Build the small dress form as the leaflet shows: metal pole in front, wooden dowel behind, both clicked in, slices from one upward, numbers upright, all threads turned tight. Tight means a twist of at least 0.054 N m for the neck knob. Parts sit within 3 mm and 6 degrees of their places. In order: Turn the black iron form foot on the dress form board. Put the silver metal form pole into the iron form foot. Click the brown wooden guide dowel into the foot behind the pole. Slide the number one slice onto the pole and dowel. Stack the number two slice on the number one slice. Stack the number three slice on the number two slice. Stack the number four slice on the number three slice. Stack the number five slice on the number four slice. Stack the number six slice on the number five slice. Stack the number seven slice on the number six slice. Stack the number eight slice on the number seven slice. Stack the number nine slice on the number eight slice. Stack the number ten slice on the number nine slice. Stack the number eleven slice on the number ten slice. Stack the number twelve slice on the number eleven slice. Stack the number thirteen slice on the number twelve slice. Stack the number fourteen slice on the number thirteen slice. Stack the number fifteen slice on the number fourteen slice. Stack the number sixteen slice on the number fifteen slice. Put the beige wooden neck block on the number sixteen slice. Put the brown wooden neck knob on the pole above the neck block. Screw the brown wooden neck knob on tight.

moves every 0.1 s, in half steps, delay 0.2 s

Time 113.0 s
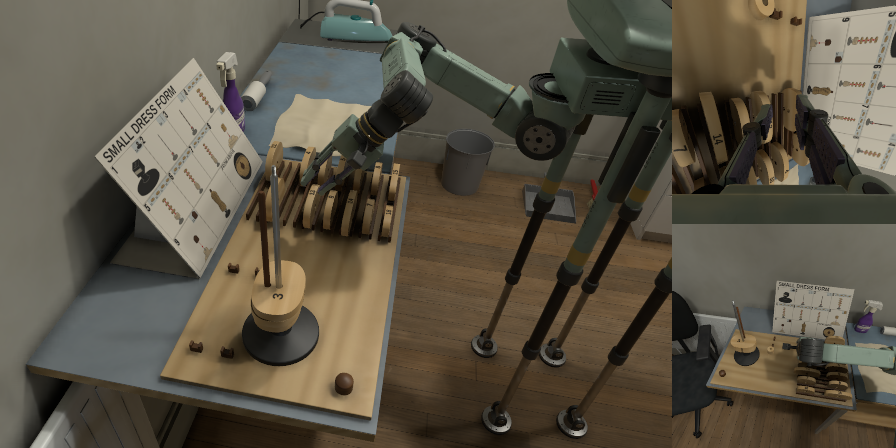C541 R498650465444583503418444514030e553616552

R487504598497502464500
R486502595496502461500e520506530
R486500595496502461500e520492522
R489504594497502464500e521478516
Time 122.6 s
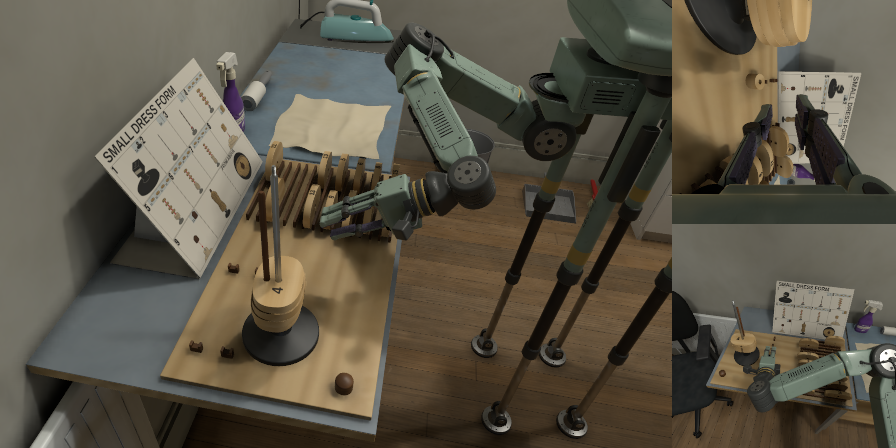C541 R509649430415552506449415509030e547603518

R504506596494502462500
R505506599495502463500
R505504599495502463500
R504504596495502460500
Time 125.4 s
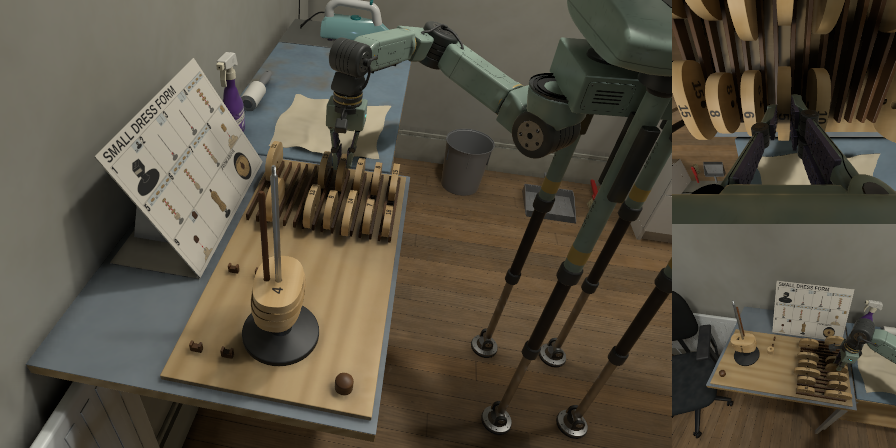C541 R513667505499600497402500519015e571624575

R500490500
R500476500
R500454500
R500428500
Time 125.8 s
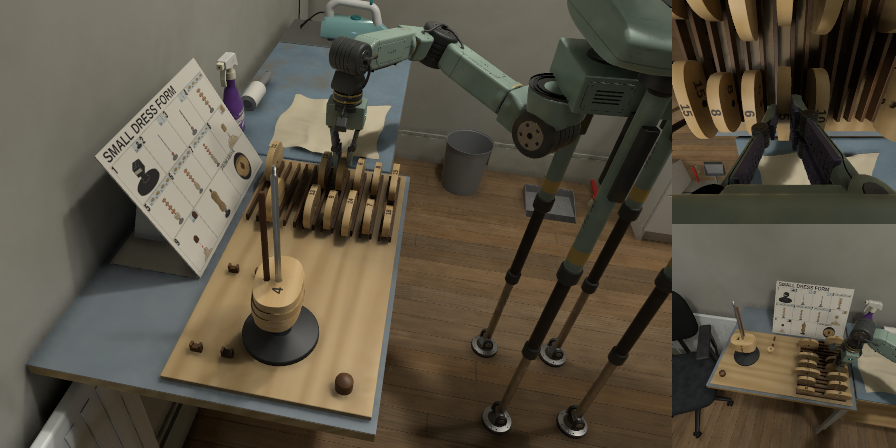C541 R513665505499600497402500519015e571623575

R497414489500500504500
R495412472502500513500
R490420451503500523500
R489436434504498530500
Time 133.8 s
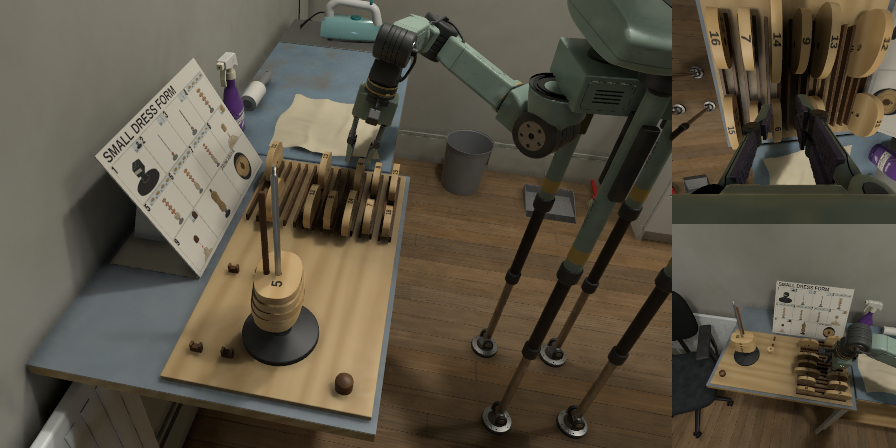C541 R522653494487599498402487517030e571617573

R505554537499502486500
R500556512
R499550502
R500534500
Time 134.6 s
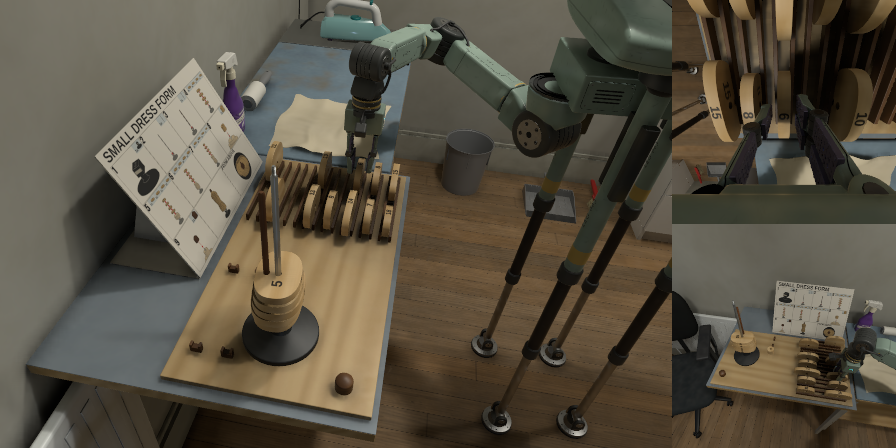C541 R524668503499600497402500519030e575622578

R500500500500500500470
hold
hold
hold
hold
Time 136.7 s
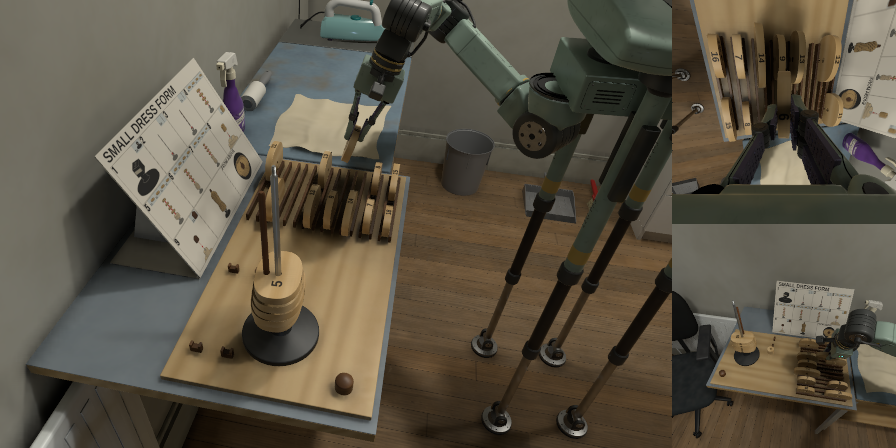C541 R517632480464593501408464516015e568601561

R477442418504500539500e463482431
R477440418504500539500e466482429
R478442419505498537500e468484425
R478440417505498540500e473482421
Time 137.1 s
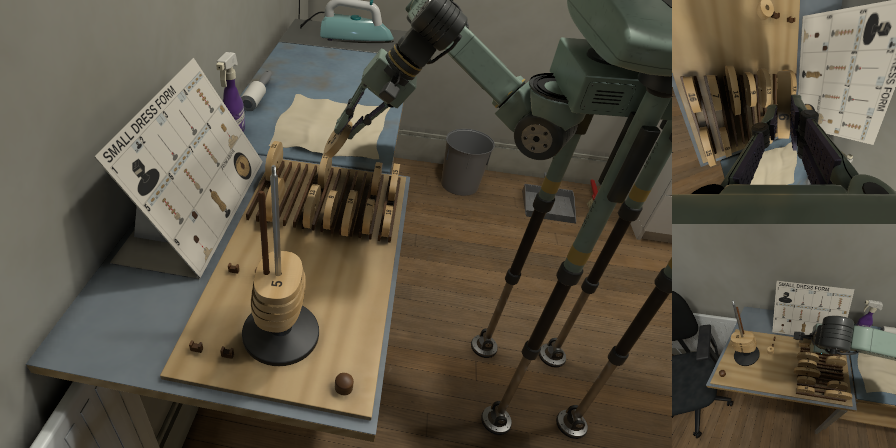C541 R512619462439579504422439514015e560597546

R477442418505498540500e477486418
R478442417505498540500e478492417
R478446417506500538500e477500414
R478446417506500538500e479508410
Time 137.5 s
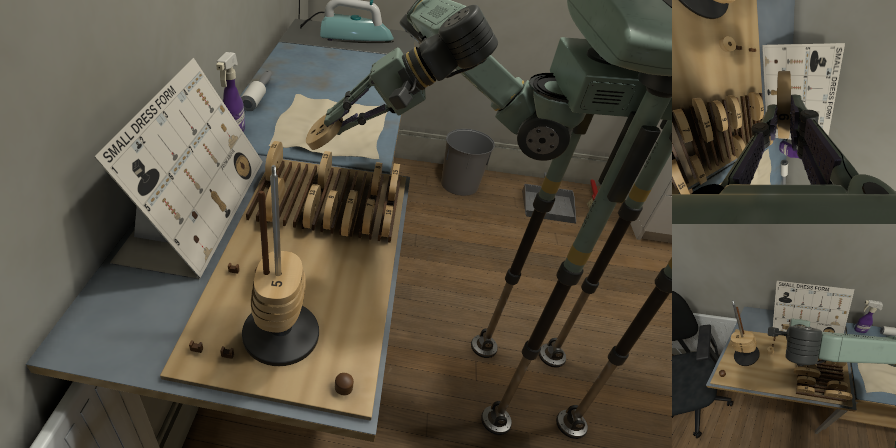C541 R507606444419558506442419510015e554594527

R477448414505500540500e487504413
R476452411505498540500e491506413
R476458407508498539500e495508410
R476466404506500538500e506504412
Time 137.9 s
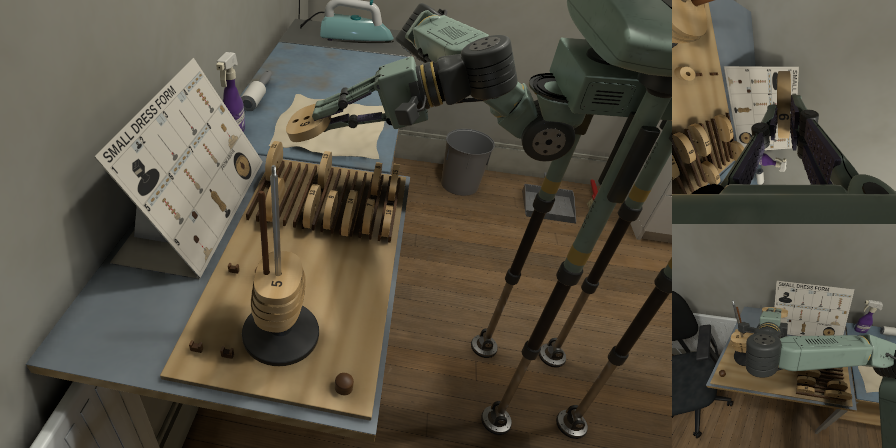C541 R502594424406533508468406506015e551595507

R475476401507500536500e514502409
R477486405506498531500e513508416
R481500419503498523500
R483514436503498515500
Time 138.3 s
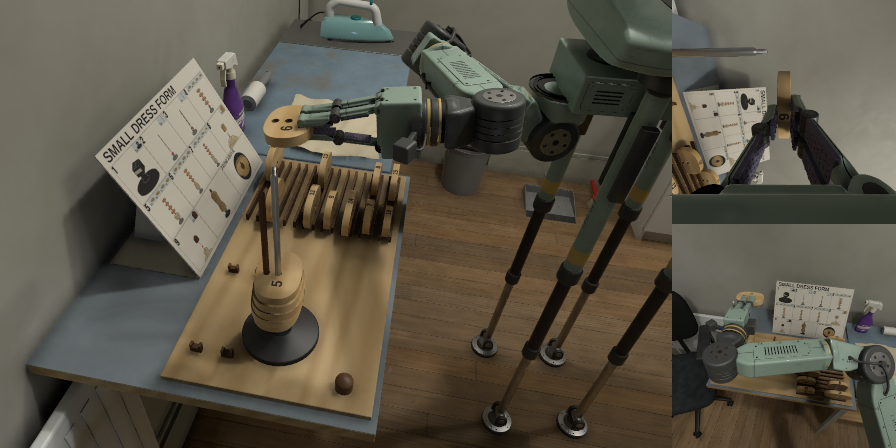C541 R497588403401507510493400502015e553596487

R486522456
R489522471
R494514485502500501500
hold
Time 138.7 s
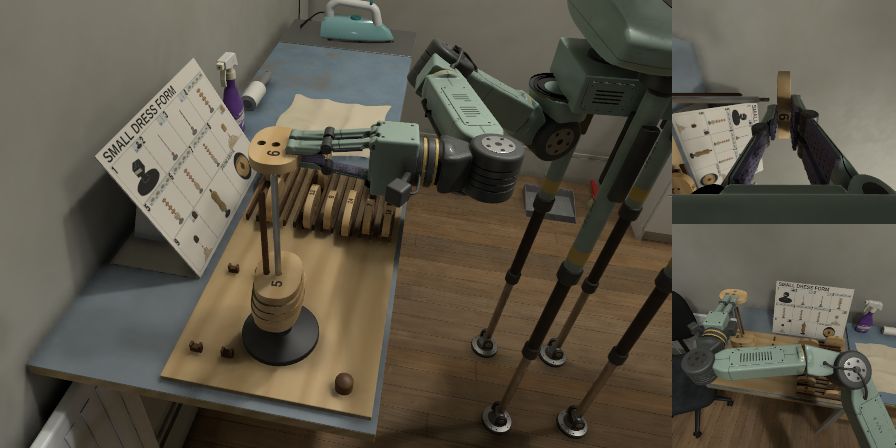C541 R494591392400500510500400500015e555599476

hold
R497500501
hold
R500502500
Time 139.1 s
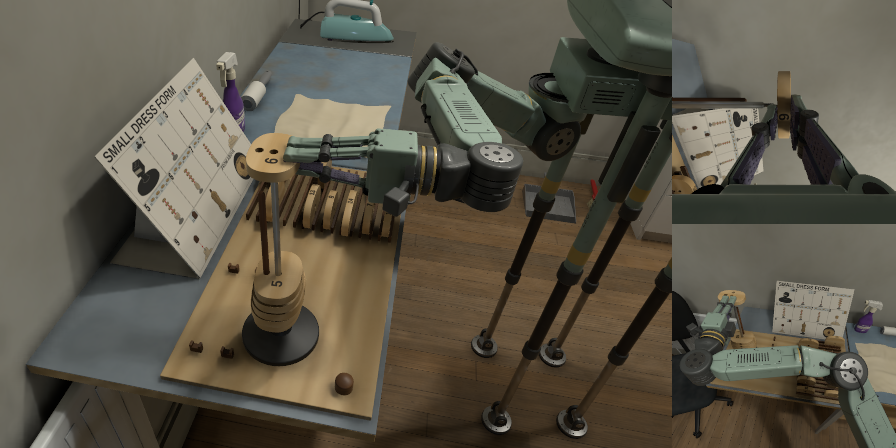C541 R494592391400500510500400500015e555600476

R500510500499500497500
R498518499
R498526499499500497500
R498532499
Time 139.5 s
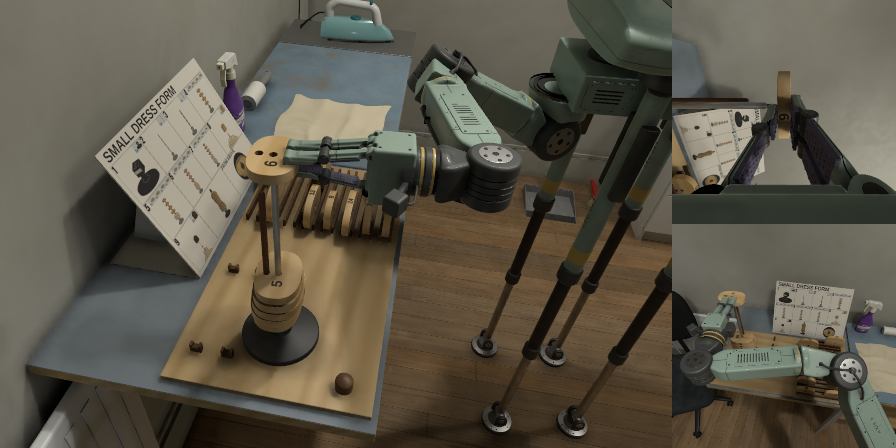C541 R494594391400501510499400500015e554601475

R500540500
R500548500
R498554499
R500558500
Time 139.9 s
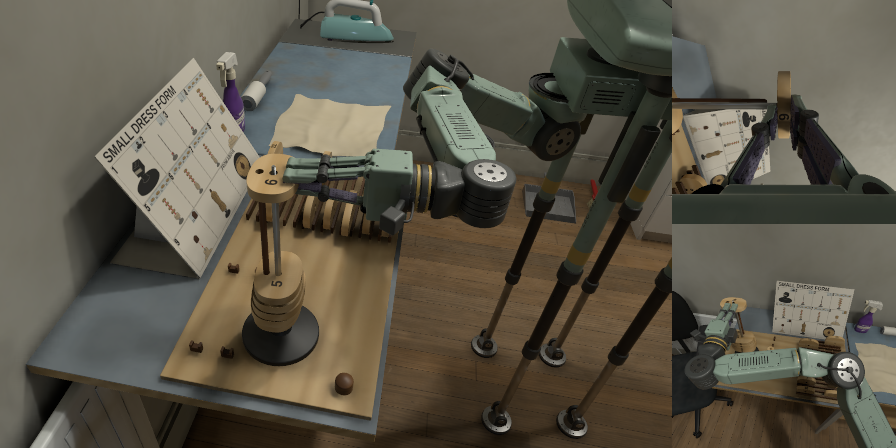C541 R494604391400502509498400501015e552604476

R500570500
R500584500
R498590499e492526493
R500590500e497518489
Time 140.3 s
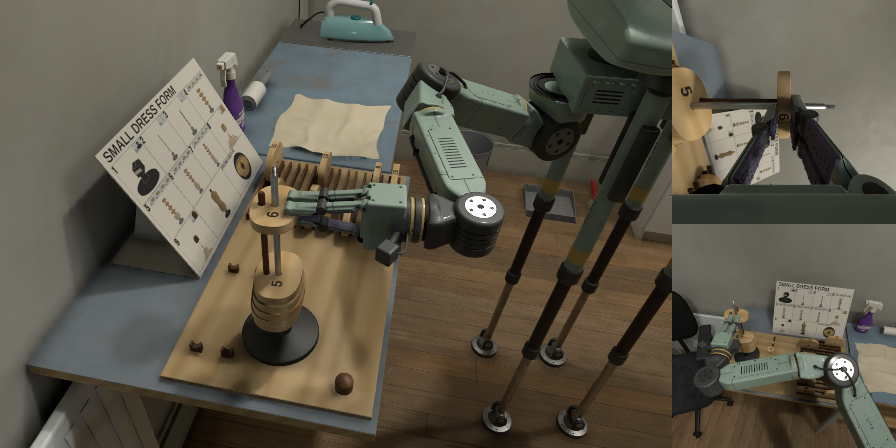C541 R494619391400502510498400500015e549611475

R500584500e502508488
R498568499e502508488
R500546500
R499534502501500498510
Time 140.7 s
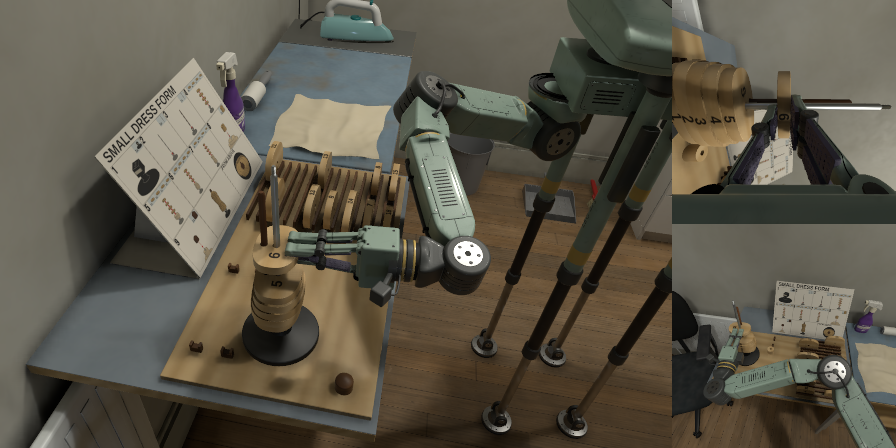C541 R494636391400501510499400500015e549613473

R500516500500500500505
R500504500
hold
hold
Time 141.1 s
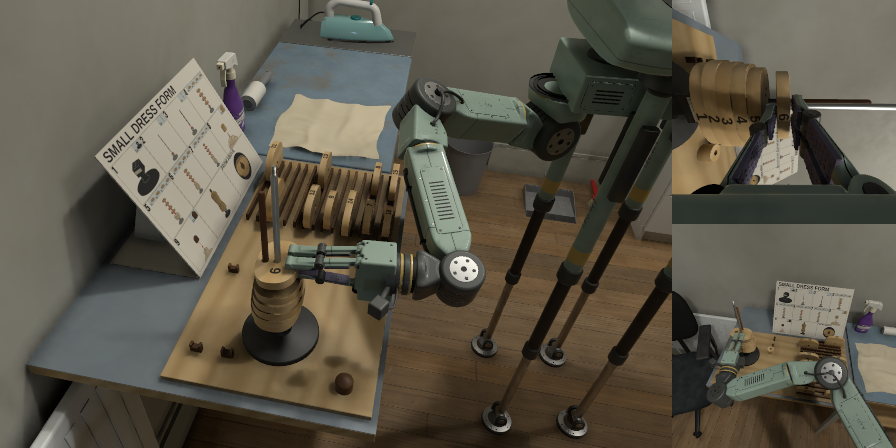C541 R494641391400501510499400500020e549615472

hold
R515500497e508486493
R533500498500500500510e516472488
R550498500499500497500e514474492
R555500508498500492500
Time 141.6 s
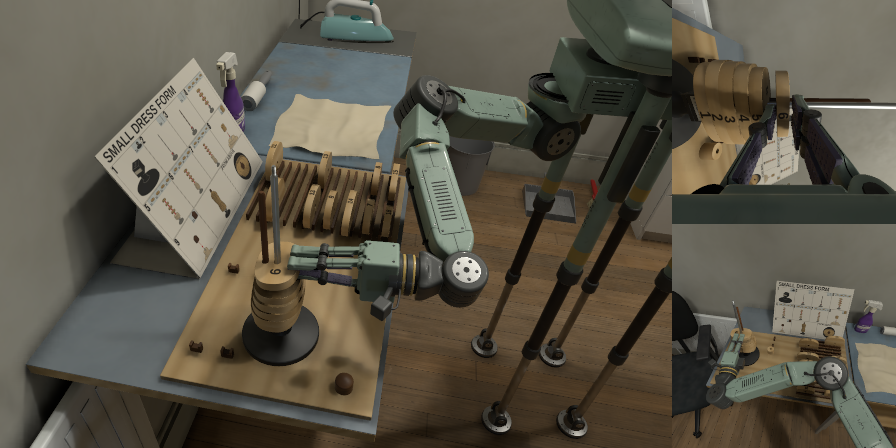C541 R497641391400502510499400500020e550612471

R546504528496500482500
R534510551496500470500
R524512564494500465500
R523512565494500462500
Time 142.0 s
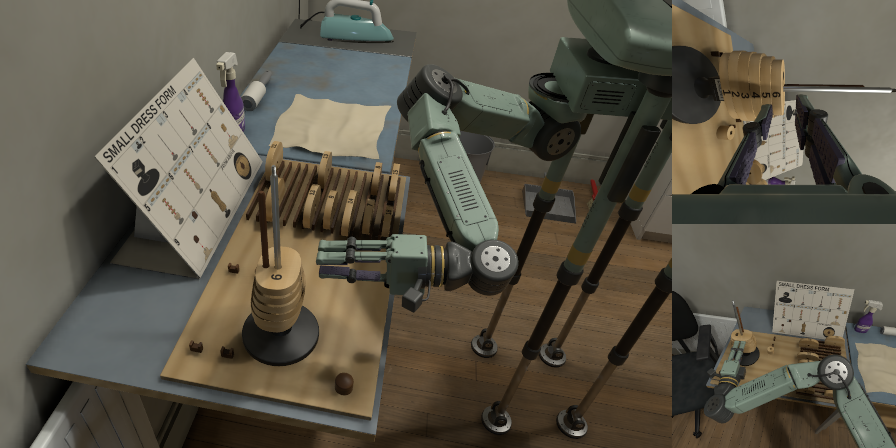C541 R507642397401515509486401503030e550609477

R520512564494502462500
R519512565494502462500
R517512564494502462500
R517512564495502460500
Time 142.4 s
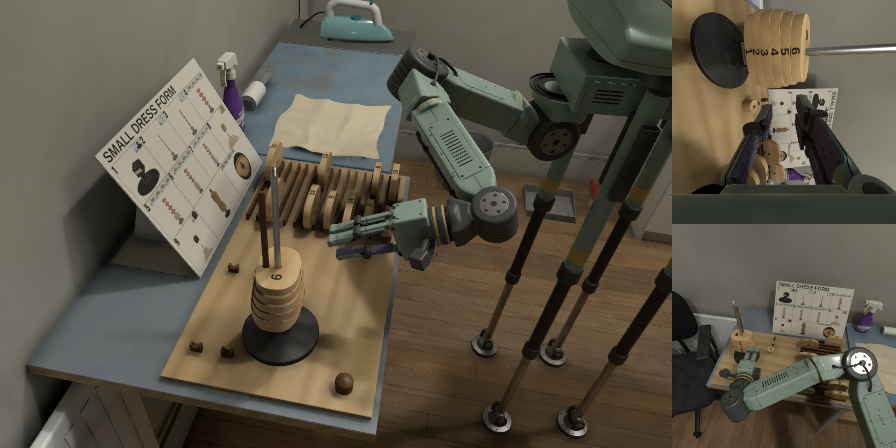C541 R513645413411545507455411508030e546607493

R517512564495500460500
R515512563495500463500e489528574
R514512565495502463500e492530571
R514512565494502462500e503510573
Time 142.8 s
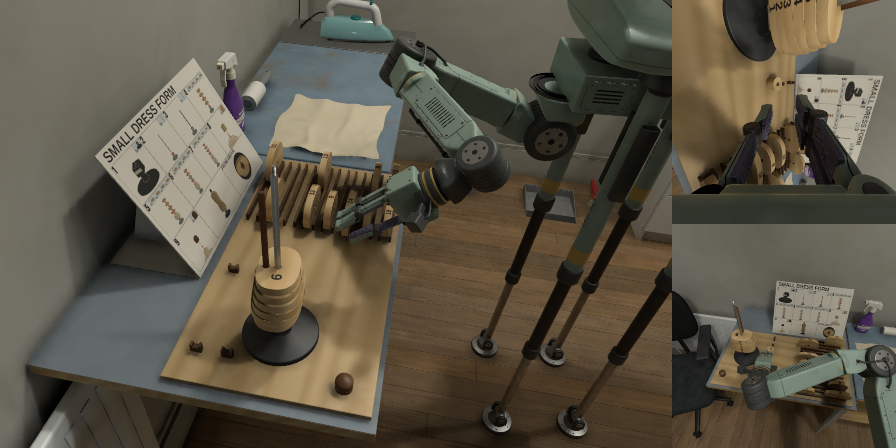C541 R516647425425566505435425511030e543611510

R517510564495502460500e511496575
R517510564496502461500e509508569
R515512563496502461500e510516568
R515512563495502460500e518504570
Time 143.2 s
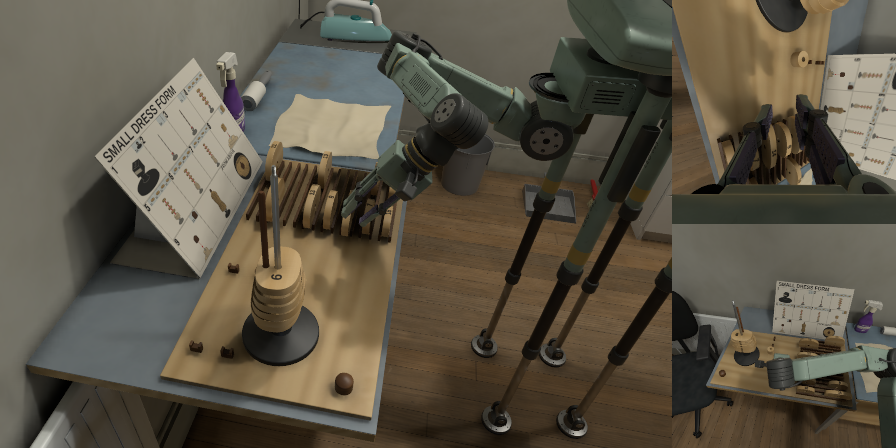C541 R520649439446584502417446514030e544613526

R517510564494502462500e519508565
R517508564495502463500e514522561
R515510563496502461500e520510555
R516514562496502461500e523508554
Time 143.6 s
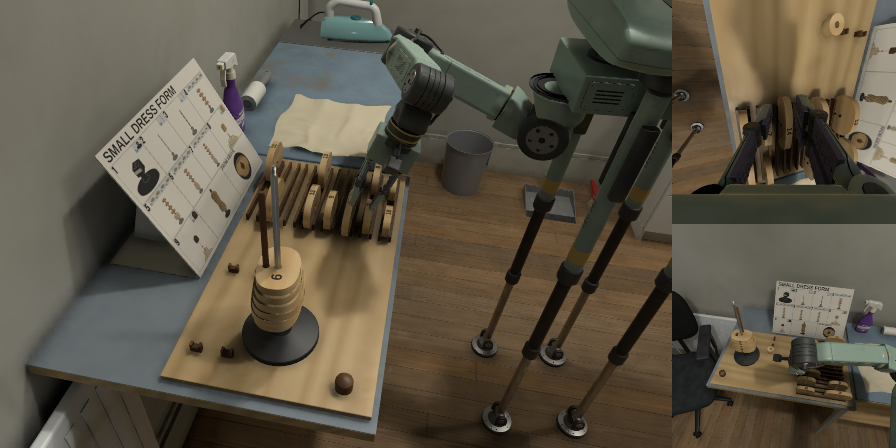C541 R524652453472596499405473517030e548615541

R516528554498502467500e519514547
R513546546499502472500e521506541
R506554526500502484500e512510527
R502556508
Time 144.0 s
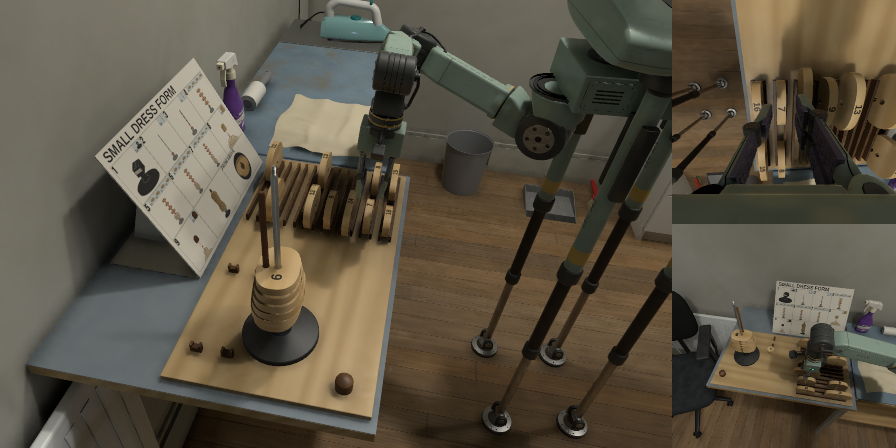C541 R527658465497600497402497519030e553617552

R500548500
R498538499
R500518500
hold
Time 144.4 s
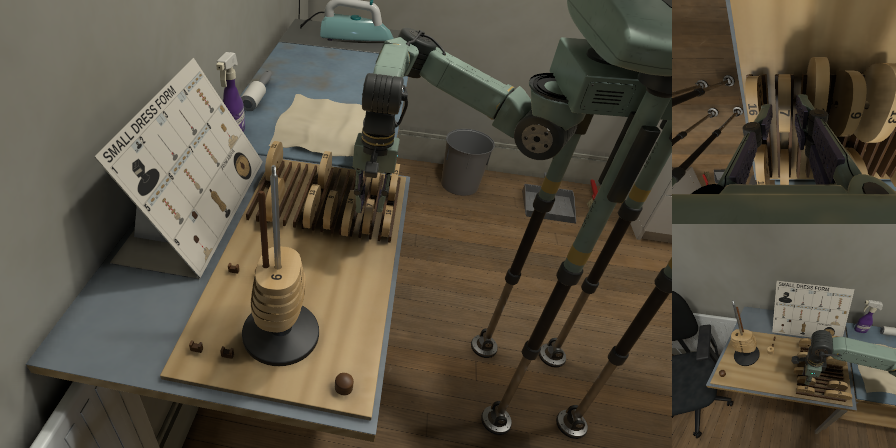C541 R527669466499600497402500519030e553621554

hold
hold
R500500500500500500470
hold
hold
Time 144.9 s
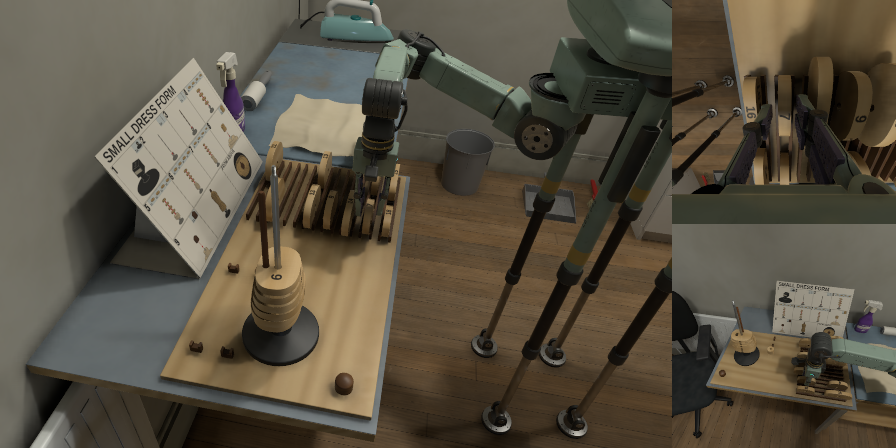C541 R528669466499600497402500519030e553622554

hold
hold
hold
hold
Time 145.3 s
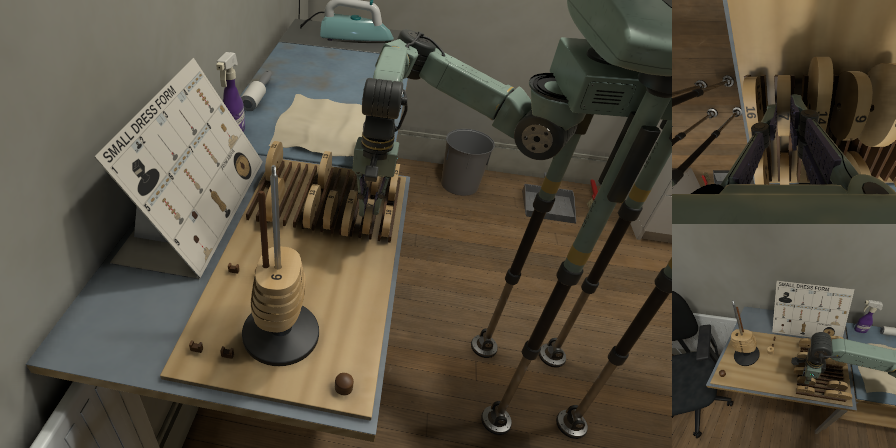C541 R528669466499600497402500519015e553622554

hold
R498498499
R498484499
R500462500
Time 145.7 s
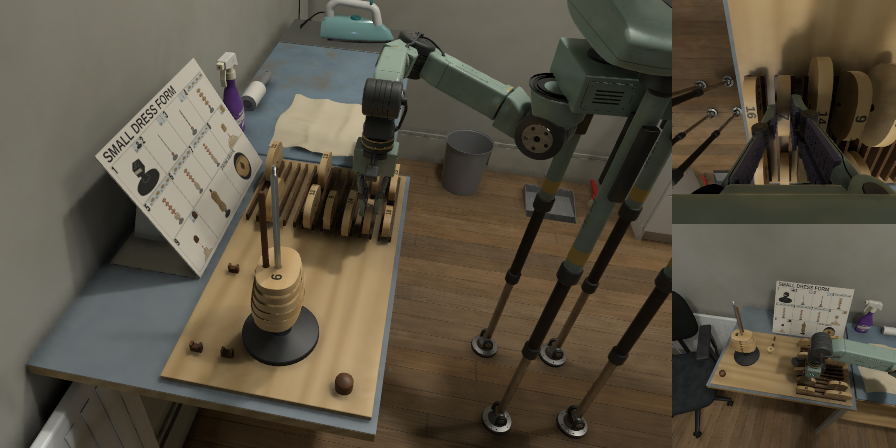C541 R528669466499600497402500519015e553622554

R502436501
R499414497501500503500
R493410484500498512500
R486412472502498522500
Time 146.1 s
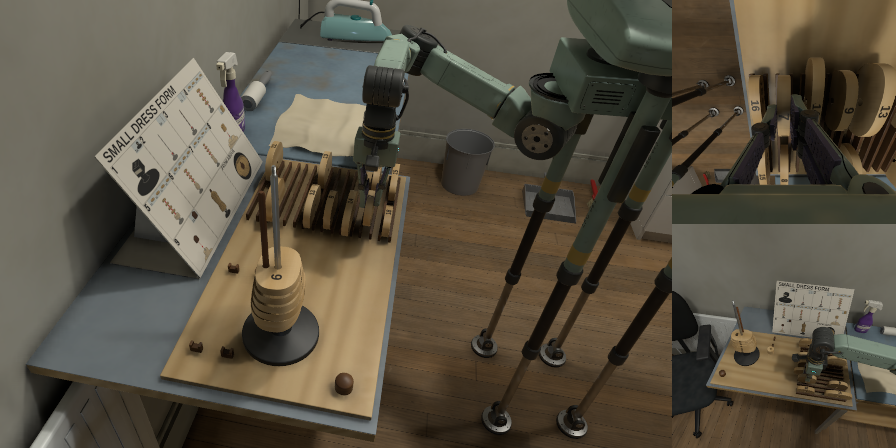C541 R527659466499600497402500519015e554615552

R481428460504500530500
R478436453505498537500
R476440452504498539500e502458455
R477440451504498539500e490478451
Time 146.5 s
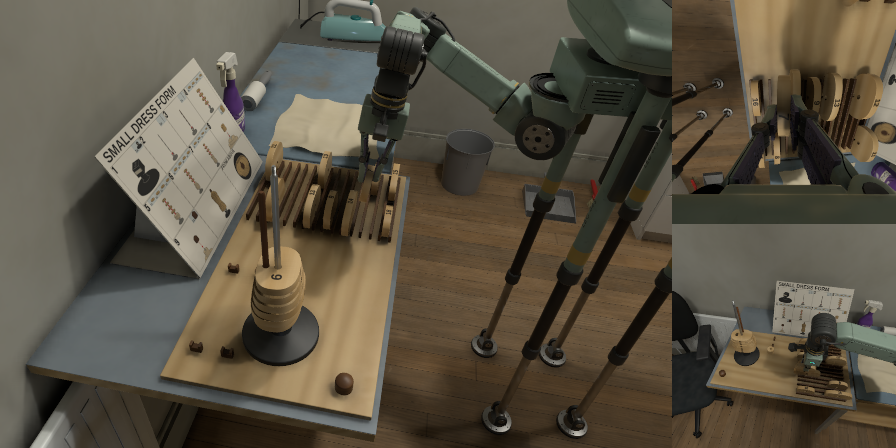C541 R524641459481598499403482518015e555603544

R476442452504498539500e493476450
R476440452504498539500e496476450
R478440453504500539500e494482449
R476442452505500537500e499478449
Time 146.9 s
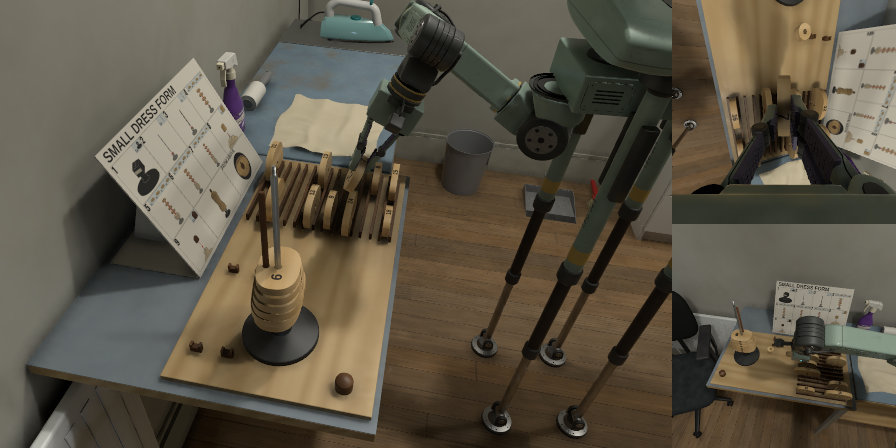C541 R519628449454589502412454515015e554597533

R477440451506498538500e496482445
R479438452505498540500e496488445
R476442452505498537500e495494447
R476444452506500538500e498494446
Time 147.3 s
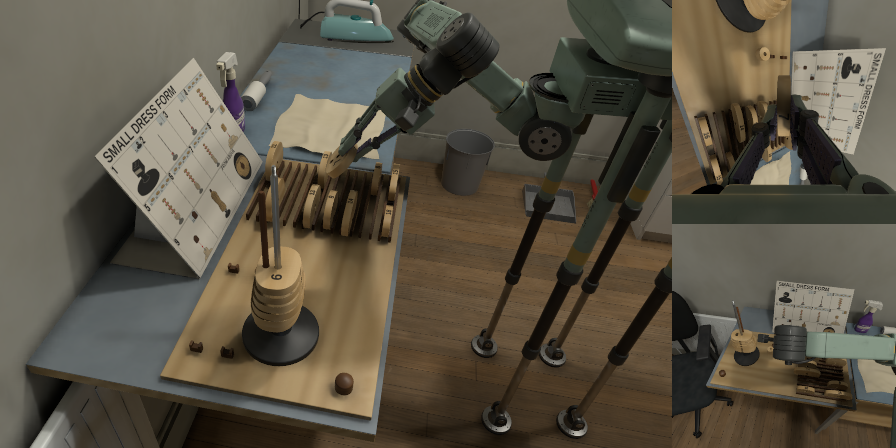C541 R514614438431572505429431512015e553593521

R478444449505500540500e497498443
R477442446505498540500e499498444
R476446445506498538500e497504443
R473450442506500538500e491516438
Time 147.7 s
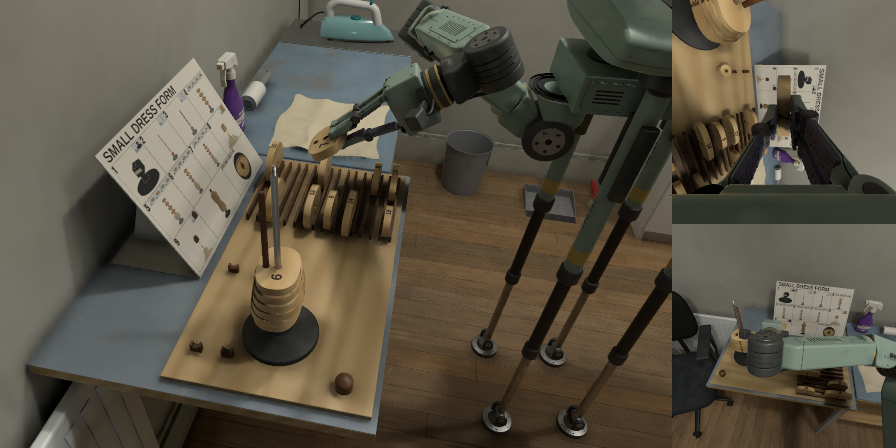C541 R509602427414550507451413509015e552593508

R470460435506500538500e493518434
R469466428506500538500e504508436
R467474420506500538500
R466484417506498535500
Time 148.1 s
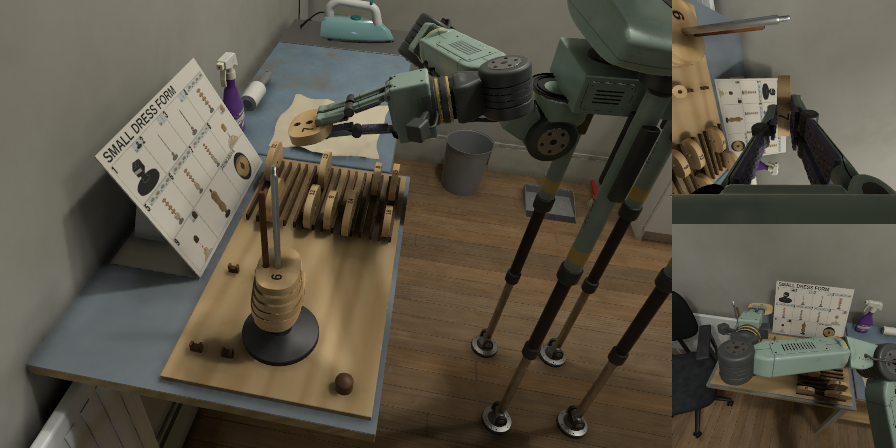C541 R502591413403524510477403504015e552595493

R470502426504498525500
R474516440504498514500
R480520457502498505500
R486520472
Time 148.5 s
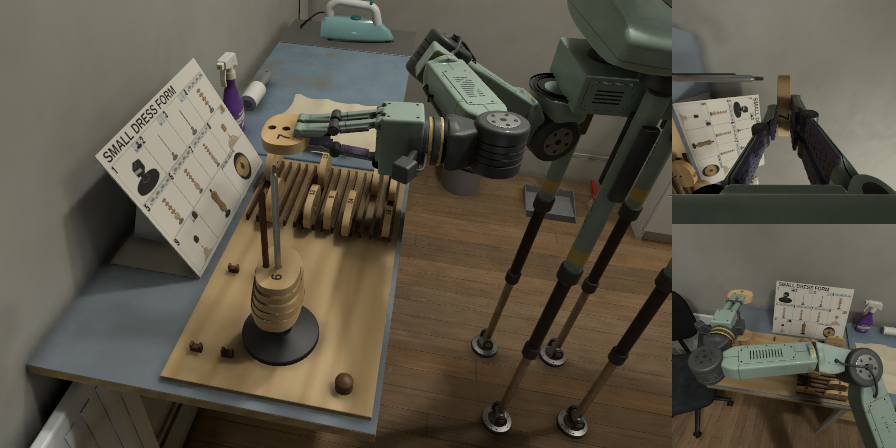C541 R496589397401502511498400501015e555598479

R493514484
hold
hold
hold
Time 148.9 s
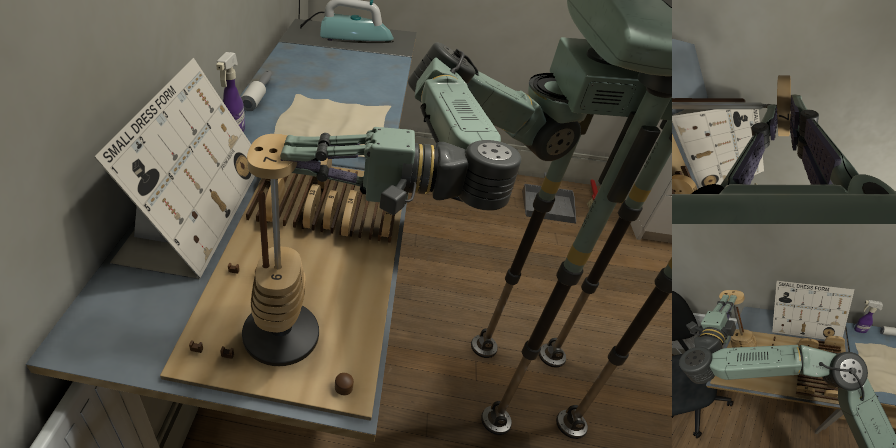C541 R493592391401500510500400500015e555600475

R498514499
R500526500501500498500
R499532502
R499538502
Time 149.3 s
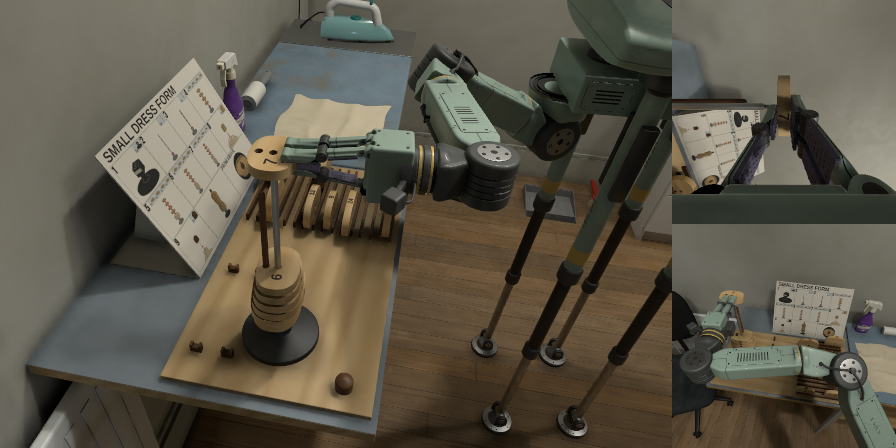C541 R493594391400501510499400500015e554601475

R500548500
R498556499
R498564499
R500570500
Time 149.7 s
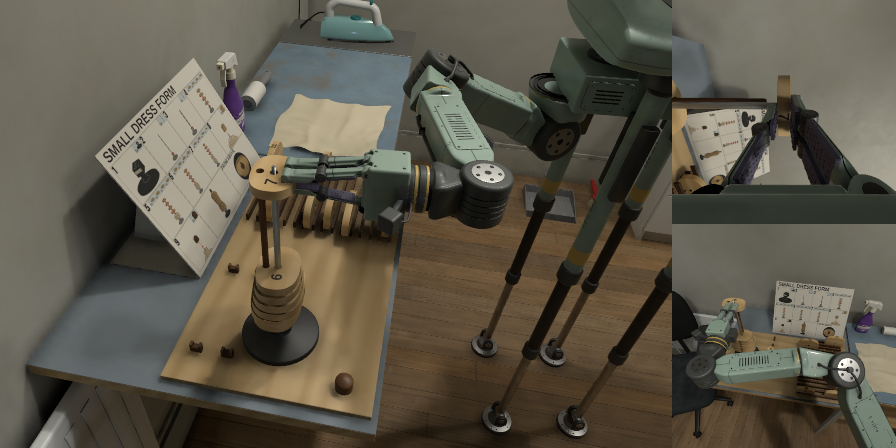C541 R493603391400501510499400500015e552605476

R500586500
R500594500e490528492
R500592500e497518489
R500576500e503506486
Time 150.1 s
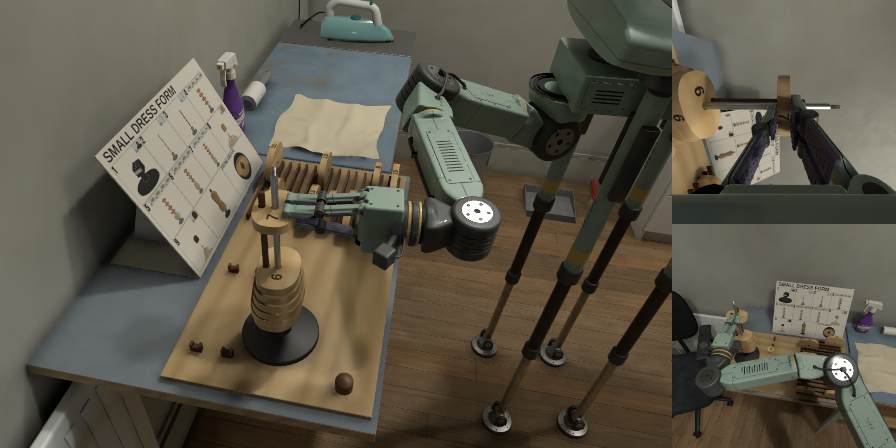C541 R493621391400501510499400500015e549611475

R500556500e503506486
R500536500499500497510
R500518500499500497505
R500506500500500500500
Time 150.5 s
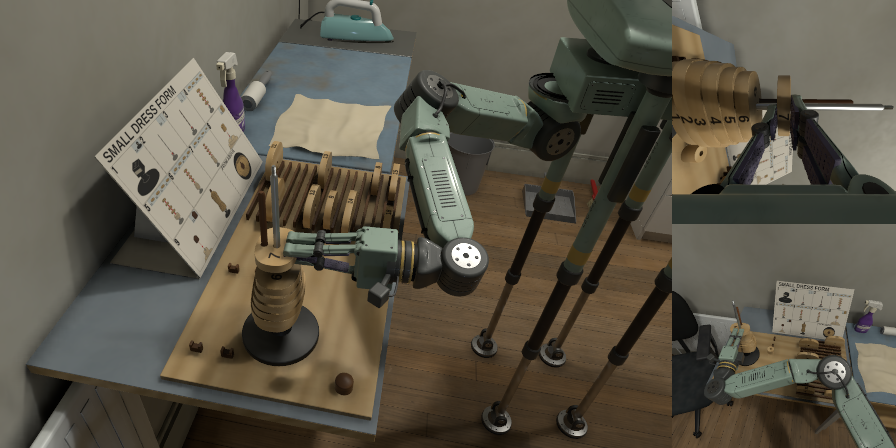C541 R493636391401501510499400500015e549613473

hold
hold
hold
R515500497
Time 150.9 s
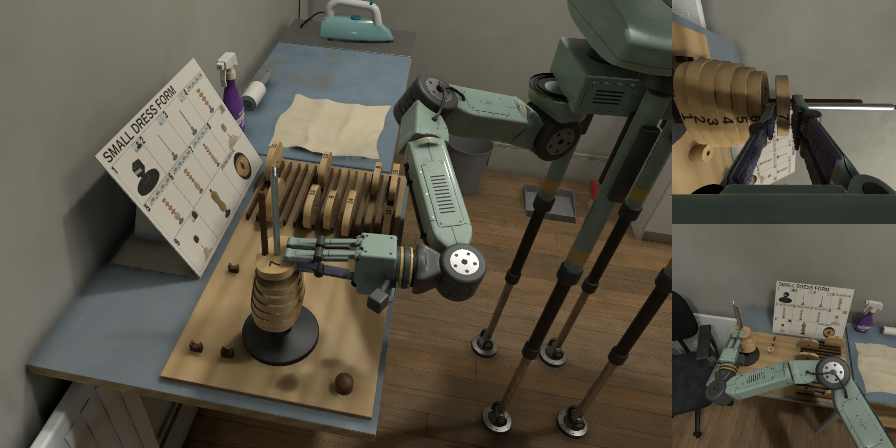C541 R493637391401501510499400500019e549614473

R533500498500500500511
R550498500499500497500
R557500509498500495500
R545506539498500483500
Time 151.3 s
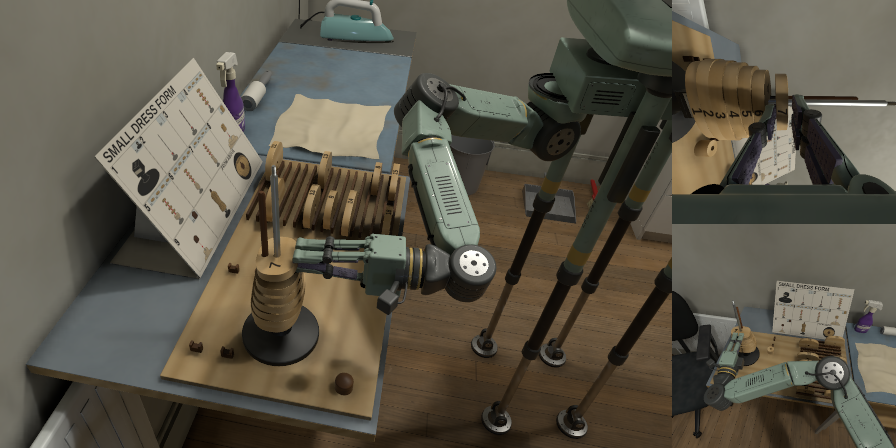C541 R500637391400502510498400500024e550613472

R530512569495500472500
R522512588493500467500
R521514594494500462500
R522516597495502460500
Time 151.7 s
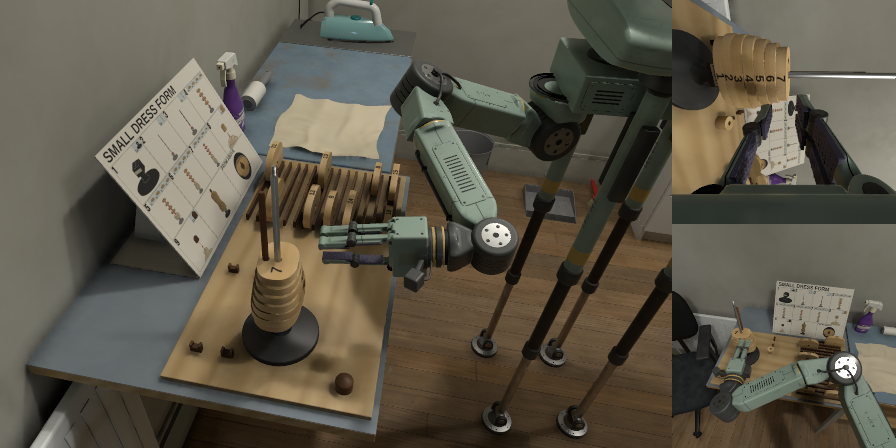C541 R508639404402520508480402504030e546610485

R522516597495502460500
R521514594494502462500e488518601
R523514595494502462500e494520602
R523516595495502463500e511498604
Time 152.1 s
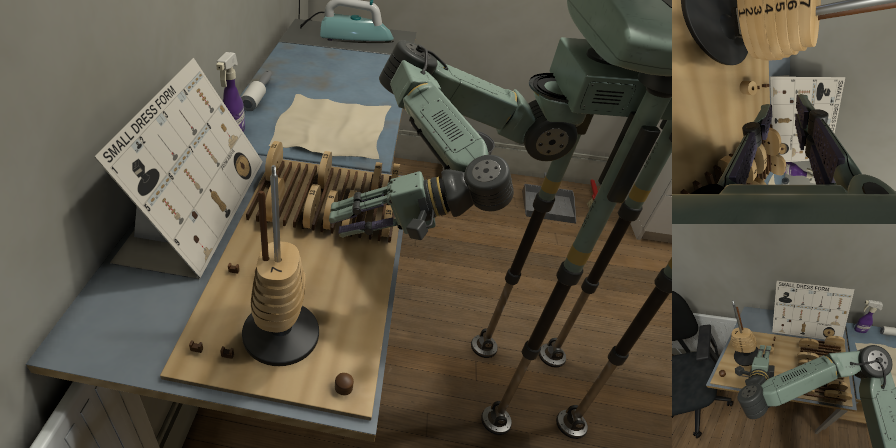C541 R513642425412548506453412508030e543611508

R524516596496502461500e517498605
R524514596495502460500e525500608
R523516595495502460500e533502610
R524514596495502460500e536512605
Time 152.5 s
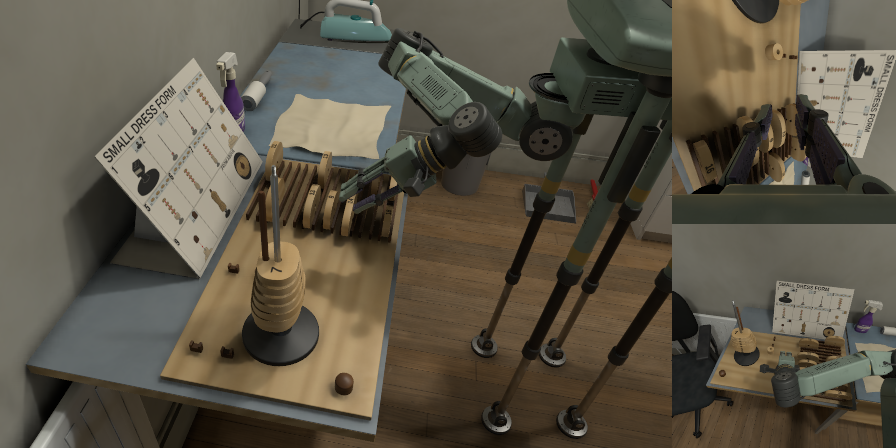C541 R519646445429570504431429512030e546611532

R525512594495502460500e544508598
R524514596495502460500e548516595
R524514596496502461500e553512589
R524514593496502461500e558508580
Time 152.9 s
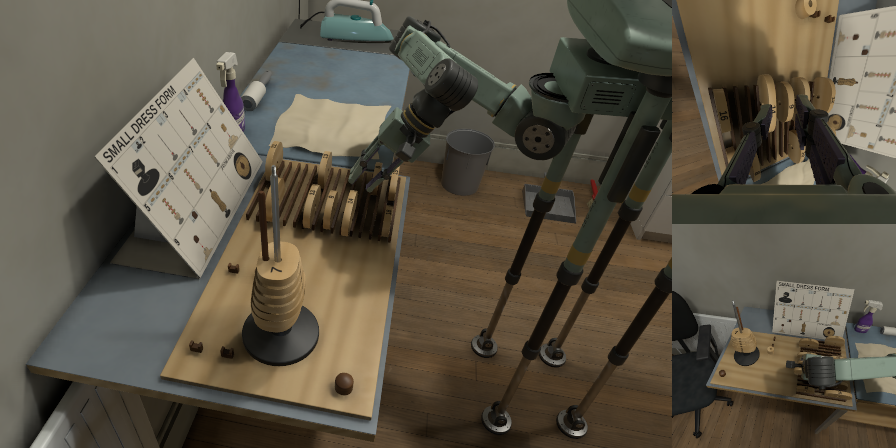C541 R524649467452588501413452515030e556614554

R526514597497502460500e565504577
R525512594496502459500e563506567
R525514594495504460500e565502559
R522528581496502466500e558502548
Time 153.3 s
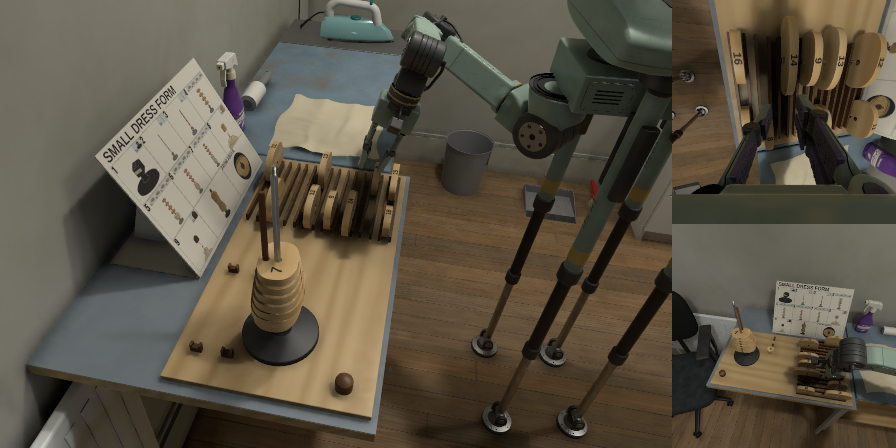C541 R530652487479598499404480517030e569616571

R517546569499502472500
R510556540500502484500
R503558511
R500548500
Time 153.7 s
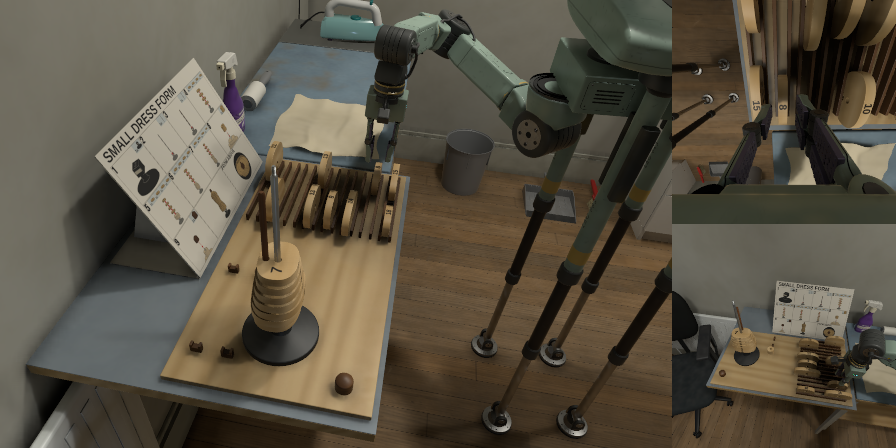C541 R534661501499600496402500519030e578620580

R500536500
R500520500
R500506500
hold
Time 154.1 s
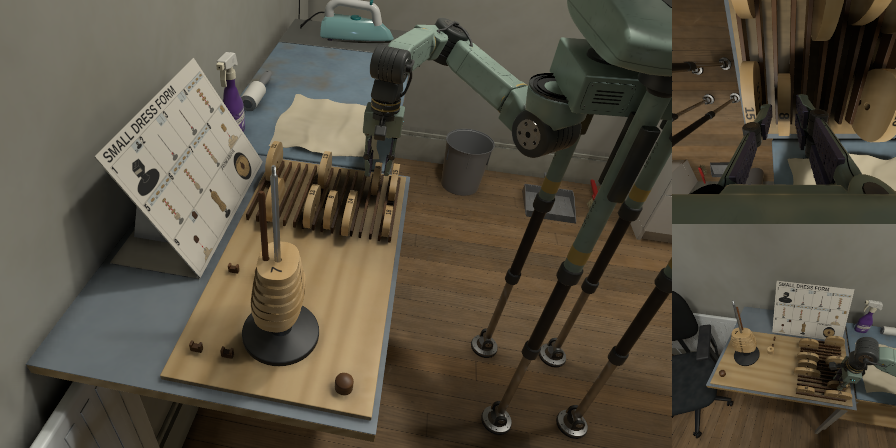C541 R534669501499600497402500519030e578624581

hold
R500500500500500500470
hold
hold
hold
